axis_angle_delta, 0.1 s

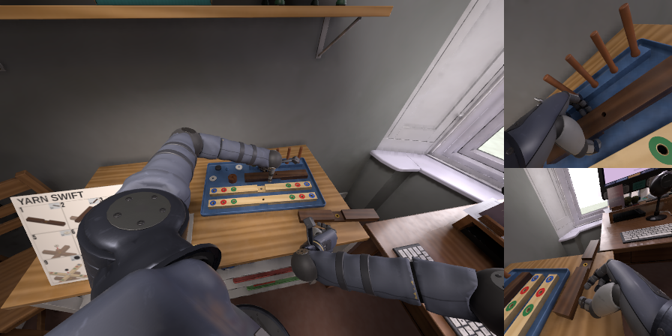R 491 115 51, 53 58 -62, 74 -67 0, 7, tips 15 31 124, 15 62 125, 6 44 74, -10 40 66, -21 39 60. L 577 425 23, 0 0 -100, -63 -78 0, 54, tips 15 -12 124, 24 -81 125, 6 -81 125, -10 -40 66, -21 -39 59. Base. Head 46 44. Camera 107 59 637, 50 52 -69, 72 -69 0

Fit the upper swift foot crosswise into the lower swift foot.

right position: 0.0 0.0 0.0; gripper: 0.7; thumb: 0.0 0.0 0.0; index: 0.0 0.1 0.0; middle: 0.0 0.0 0.0; ring: 0.0 0.0 -0.1; little: 0.0 0.0 0.1
left position: 0.0 0.0 0.0; gripper: 4.4; thumb: 0.0 -0.8 0.0; index: 0.0 0.8 0.0; middle: 0.0 0.8 0.0; ring: 0.0 0.0 0.0; little: 0.0 0.0 0.0
base: 0.0 0.0 0.0
